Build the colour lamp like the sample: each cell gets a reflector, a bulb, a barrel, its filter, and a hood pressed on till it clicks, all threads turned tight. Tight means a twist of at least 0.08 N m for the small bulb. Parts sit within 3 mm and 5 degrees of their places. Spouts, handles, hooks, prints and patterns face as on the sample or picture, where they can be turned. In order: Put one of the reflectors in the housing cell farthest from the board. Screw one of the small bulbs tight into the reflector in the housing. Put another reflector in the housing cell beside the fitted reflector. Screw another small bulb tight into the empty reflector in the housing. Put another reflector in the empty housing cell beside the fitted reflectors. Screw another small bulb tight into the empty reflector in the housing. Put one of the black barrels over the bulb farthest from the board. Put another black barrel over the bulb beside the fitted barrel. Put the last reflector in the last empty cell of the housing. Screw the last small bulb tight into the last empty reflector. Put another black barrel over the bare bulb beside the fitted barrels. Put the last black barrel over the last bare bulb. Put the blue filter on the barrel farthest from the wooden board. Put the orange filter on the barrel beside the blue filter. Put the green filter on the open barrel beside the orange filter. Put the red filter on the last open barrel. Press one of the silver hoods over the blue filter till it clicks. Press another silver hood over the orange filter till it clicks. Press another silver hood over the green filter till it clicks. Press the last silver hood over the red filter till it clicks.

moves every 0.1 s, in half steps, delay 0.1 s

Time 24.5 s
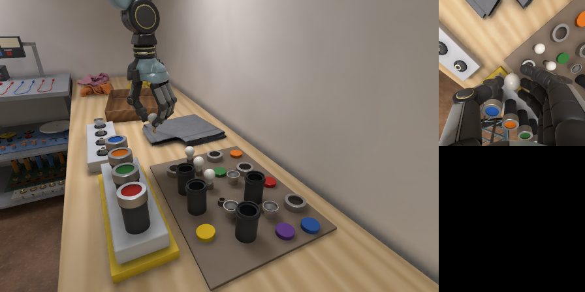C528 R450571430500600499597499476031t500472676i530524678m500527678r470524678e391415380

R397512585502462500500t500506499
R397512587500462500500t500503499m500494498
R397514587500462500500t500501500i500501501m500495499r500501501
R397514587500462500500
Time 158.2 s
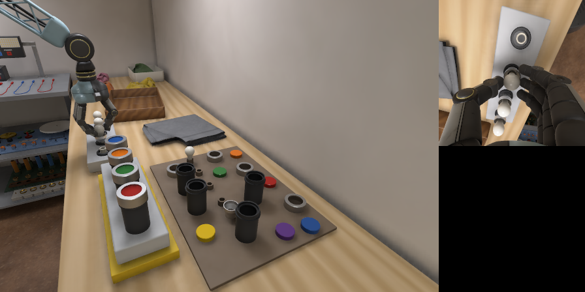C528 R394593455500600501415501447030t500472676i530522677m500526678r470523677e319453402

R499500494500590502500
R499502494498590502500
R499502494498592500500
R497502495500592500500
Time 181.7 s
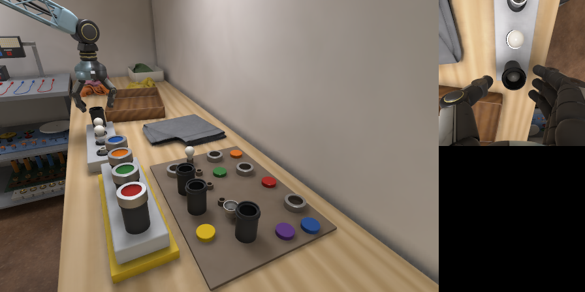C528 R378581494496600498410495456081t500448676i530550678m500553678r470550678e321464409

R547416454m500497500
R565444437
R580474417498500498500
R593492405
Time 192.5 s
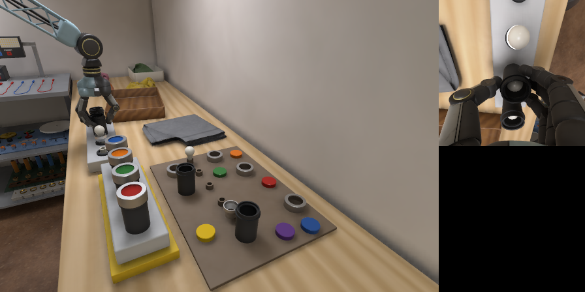C528 R386594475495600498410494456050t500468675i530522676m500542678r470524676e323460408

Rt500486501i500525502m500511500r500523502
Rt500486501i500522502m500510500r500521501
Rt500489500m500508499r500512500
Rt500493500i500505500m500504500
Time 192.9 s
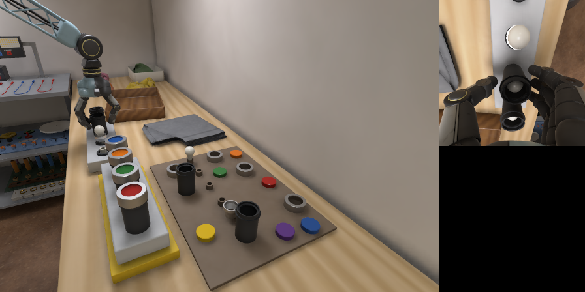C528 R386594475495600498410495456072t500456676i530544678m500552678r470544678e322460408

R500498500t500503500i500497500m500498500r500497500
R500486500i500495500m500493500r500495500
R500468498i500495500m500490500
R502438498t500503500i500495500m500489500r500495500
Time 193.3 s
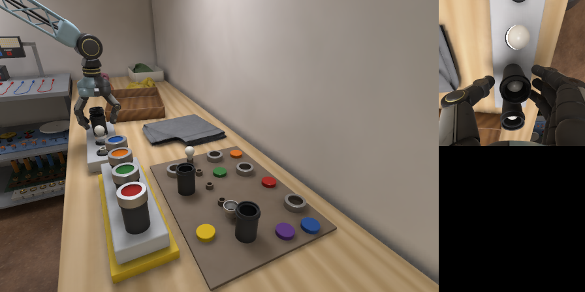C528 R386593475495600498410495456076t500453676i530546678m500552678r470546678e322460408

R505412495t500505500i500498500m500499500r500498500
R514388488t500515497i500492499m500496499r500492499
R529376477t500501500i500498500m500498500r500498500
R550386460498500498500m500496500
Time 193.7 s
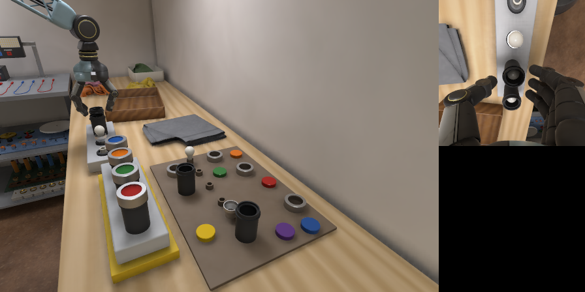C528 R387577474495600499410495456062t500460675i530542678m500545678r470542678e322450402

R567410445
R586446430
R601474417i500501500
R610502410
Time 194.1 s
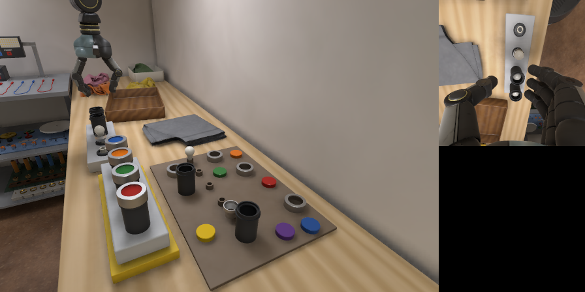C528 R400558464496600499410496456060t500458676i530540678m500542678r470540678e327437394

R608520412500500498500t500499500
R608532412
R608534412
R608532412498502498500e566504526
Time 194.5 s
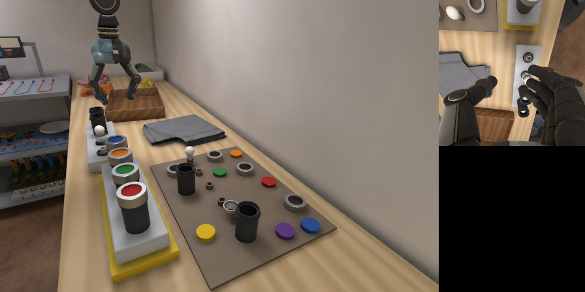C528 R422560445496600499410496456061t500457676i530541678m500541678r470541678e339432395

R608532412e570506527
R608532412e579506525
R608534412500500498500
R608534412
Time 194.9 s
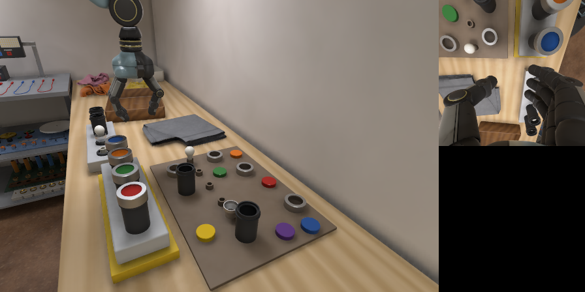C528 R444567427497600499410497456061t500457676i530541678m500541678r470541678e355433400

R606532412501500496500
R608532412
R608534412
R605538414
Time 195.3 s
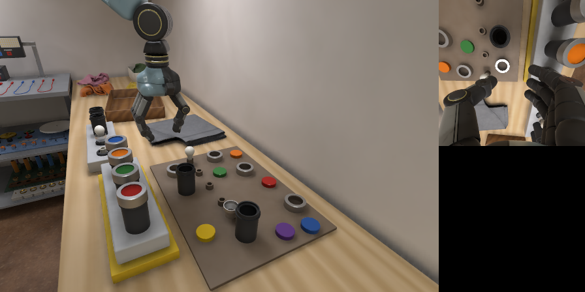C528 R466574409498600500410498456061t500457676i530541678m500541678r470541678e376435403

R605540414
R605542414501500496500
R605544414
R601548415
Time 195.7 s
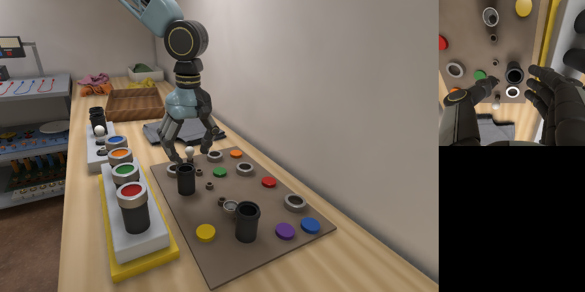C528 R488582391498600500410499456061t500457676i530541678m500541678r470541678e400441404

R598552418
R584558430
R567558445
R541548467
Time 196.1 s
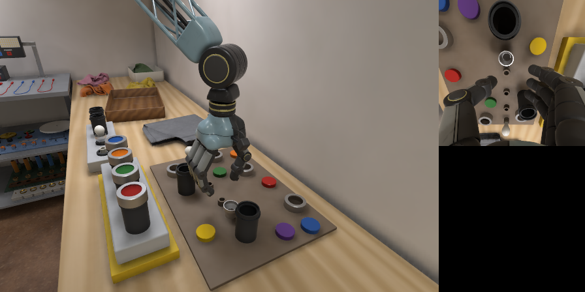C528 R508593374499600500410499456061t500457676i530541678m500541678r470541678e423451402

R519534483
R505518497
hold
hold
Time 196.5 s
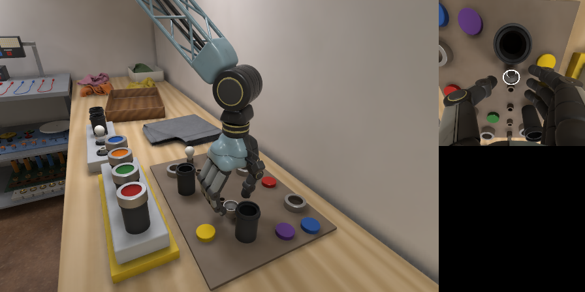C528 R514601370499600500410499456061t500457676i530541678m500541678r470541678e432457400

R498498500500500498500
hold
hold
hold
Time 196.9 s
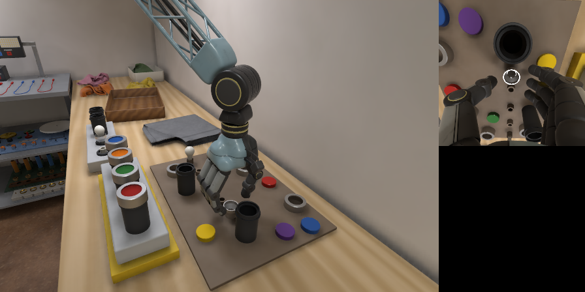C528 R514601370500600500410500456061t500457676i530541678m500541678r470541678e431457400

R500510500t500503500i500497500m500497500r500497500
R500522500t500507500i500493500m500493500r500493500
R500530500t500510500i500490500m500490500r500490500
R500530500t500512500i500489500m500489500r500489500
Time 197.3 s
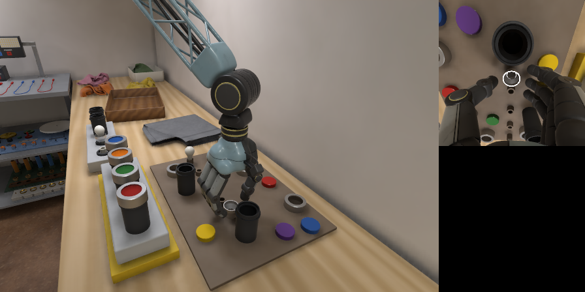C528 R514604370500600500410500456053t500460676i530537678m500537678r470536678e432458401

R498524500t500502500i500499500m500499500r500499500
R500516500t500506499i500497500m500497500r500497500
Rt500502500i500498500m500497500
Ri500499500m500499500r500499500
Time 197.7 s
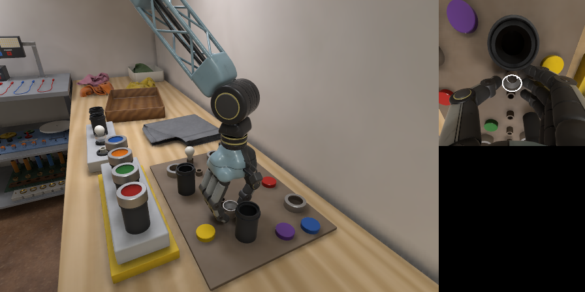C528 R514608370500600500410500456040t500468676i530531678m500531678r470530678e434461401

Rt500505498i500497499m500497499r500498499
Rt500510497i500496499m500495498r500496499
Rt500511497i500495499m500494498
Ri500496499m500492498r500496499
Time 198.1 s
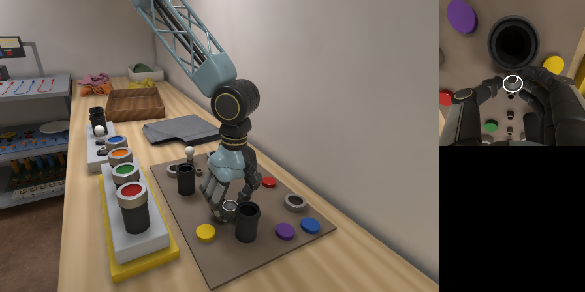C528 R514608370500600500410500456036t500471675i530527677m500531678r470527677e434461401

R500498500i500497499m500490498r500497499
R498488500i500497500m500488498r500497500
R496472501
R489448506
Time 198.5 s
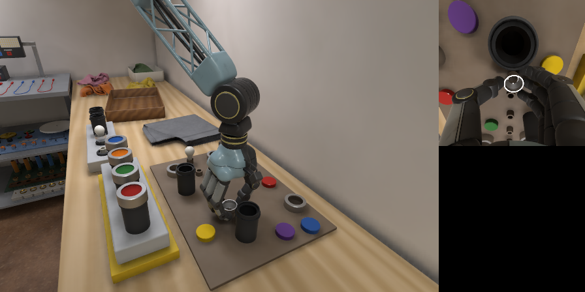C528 R513607370500600500410500456035t500473674i530523677m500532678r470523676e434460401

R477428514t500507499r500499500
R456420527t500506499m500490498
R441420536t500504499i500501500m500491498r500501500
R427430543t500503499i500502500m500492498
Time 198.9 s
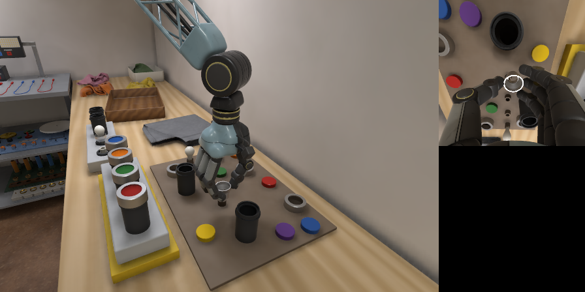C528 R507593374500600501410501456035t500473675i530522677m500532679r470522677e425451401

R420438548t500501500i500503501m500493499r500503501
R413448551t500501500
R411456553m500492498
R409464554m500494498
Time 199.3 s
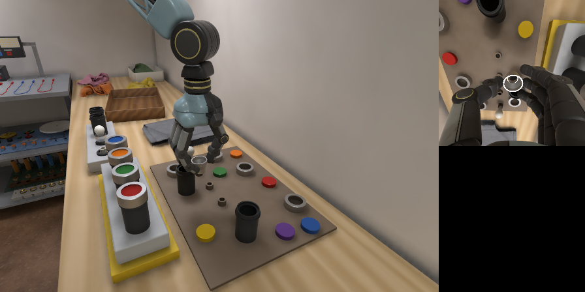C528 R491580383501600501410501456036t500471676i530525678m500531679r470525677e405439401

R411466555i500501500
R408466556m500495499
R408466556m500494499
R408466556
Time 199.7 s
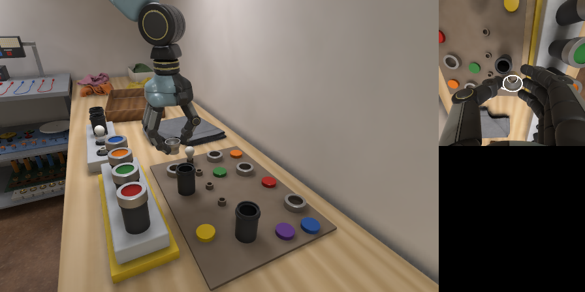C528 R472573395501600500410501456037t500471676i530526678m500531678r470525678e384432400

R409468554t500504499i500499500m500493499
R409470554
R407472554e406490479
R406474556t500503499m500494498e409492477
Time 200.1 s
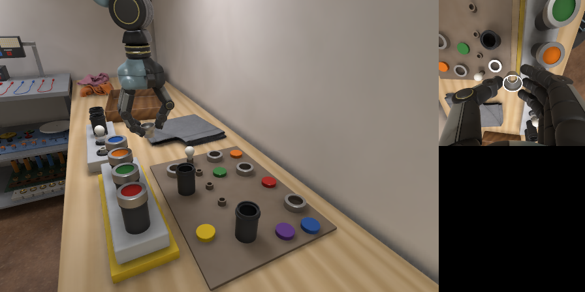C528 R453566406501600500410501456036t500471676i530525678m500531679r470525678e364426395

R406476558i500501500
R406482558t500502500m500495499
R406492558
R406502558t500504499m500494499
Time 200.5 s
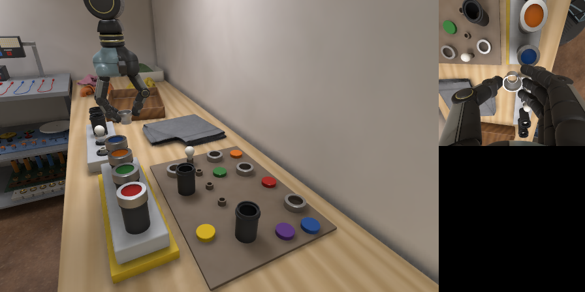C528 R434562418501600500410501456037t500470676i530526678m500530678r470525678e346425390

R406512556
R409528552
R416548550m500495499
R431570542
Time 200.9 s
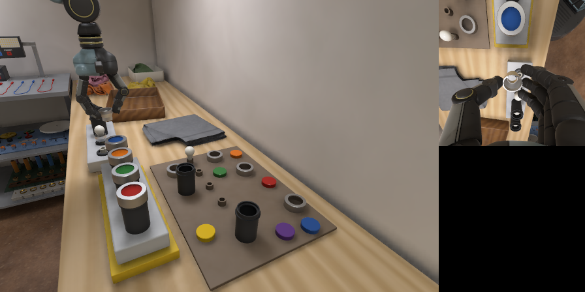C528 R415566429501600500410500456036t500470676i530526678m500530679r470525678e332428388

R447584533t500503499
R466590520
R482586511
R491564504
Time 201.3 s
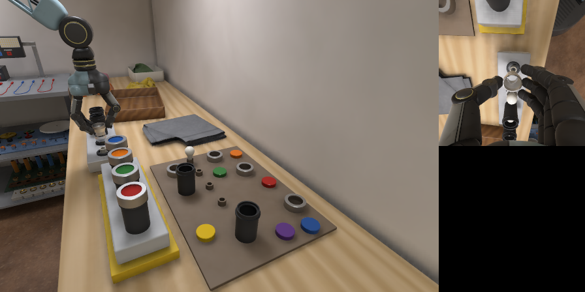C528 R405583436501600499410500456036t500470676i530526678m500530679r470525678e326438394

R498540502t500504499i500499500m500494498
R500518498
hold
hold
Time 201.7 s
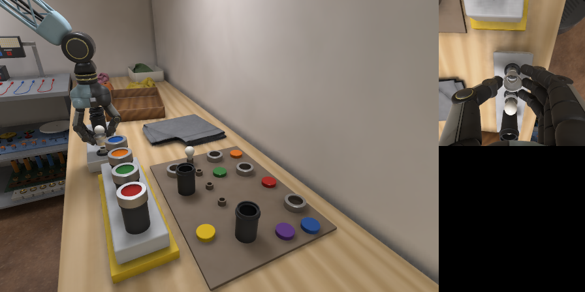C528 R404591436500600500410500456036t500470676i530525678m500530678r470525678e327443399

R500498500
hold
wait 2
R500508500
R500518500
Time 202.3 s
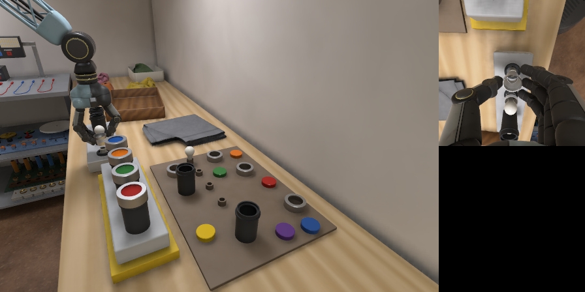C528 R404591436500600500410500456036t500470676i530525678m500530678r470525678e327443399

R500526498
R500528498
R500528498
R500524500
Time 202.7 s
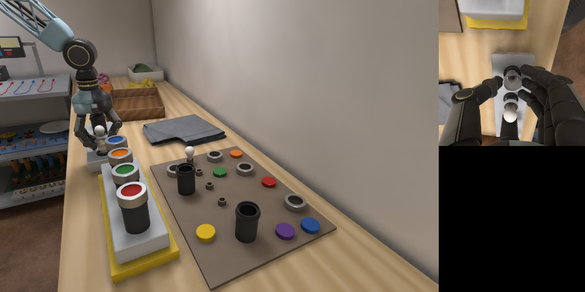C528 R404596436500600500410500456036t500470676i530525678m500530678r470525678e328445401

R500518500
R500512500
hold
R500502500
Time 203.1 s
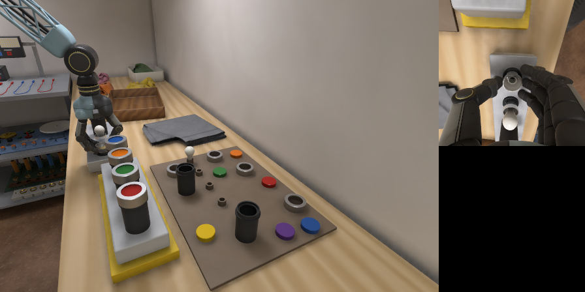C528 R404599436500600500410500456036t500470676i530525678m500530678r470525678e329448403

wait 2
Rt500502500m500497500
R500498500t500499500m500500501
Ri500501500m500501500
Rt500499500r500501500
Rt500499500i500502500m500501499r500502500
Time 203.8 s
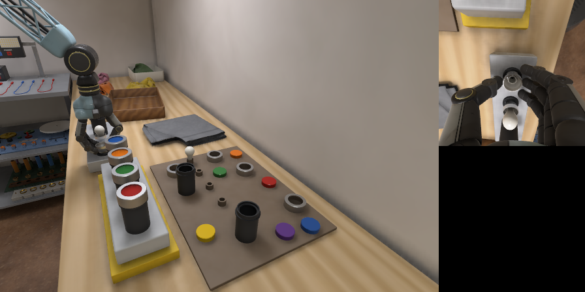C528 R404599436500600500410500456039t500469676i530525678m500531679r470525678e329448403

Rt500499500i500502500r500503500
Rt500495500i500506500m500505500r500506500
Rt500492500i500510500m500508500r500510500
Rt500490500i500512500m500509500r500511500
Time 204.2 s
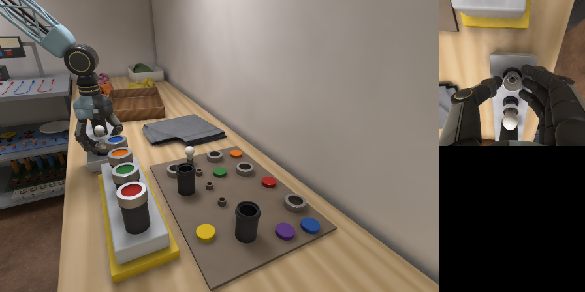C528 R404599436500600500410500456042t500468676i530528678m500533678r470528678e329448403

Rm500506500r500509500
Rm500502500
R500498500t500500499i500500501m500497500r500500501
R502488500t500501500i500499500m500497500r500499500
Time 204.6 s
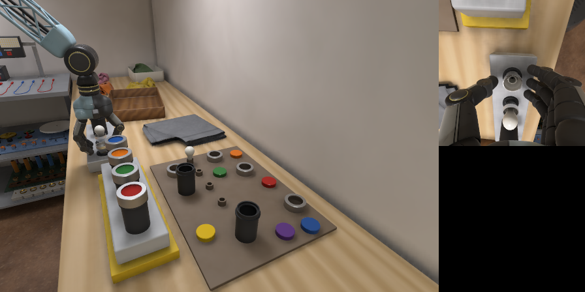C528 R404599436500600500410500456059t500459676i530539678m500541678r470539678e329448403

R508472499500498500500
R529454499500490500500r500499500
R551444499500482500500
R582452499500474500500
